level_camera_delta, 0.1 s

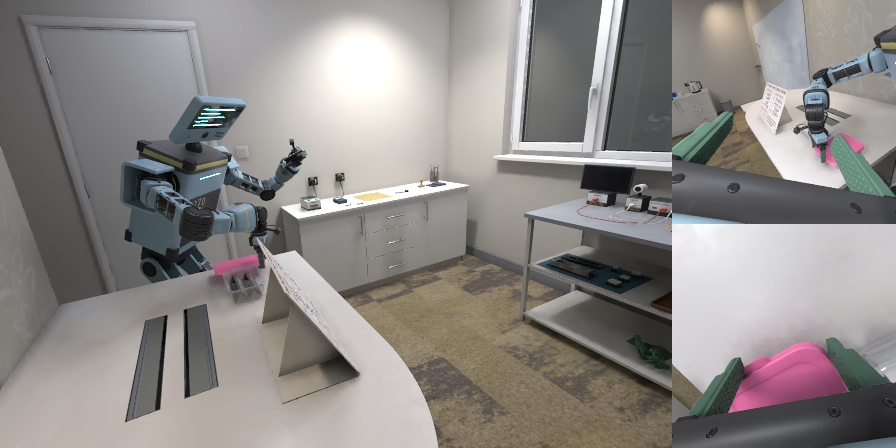R -358 534 1312, 0 100 1, 12 1 -99, 93. L -236 157 1689, -5 7 -100, -92 39 7, 110. Base. Camera 580, -2 29 96, 100 8 0

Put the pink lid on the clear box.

R497454501500497500491 L500500499
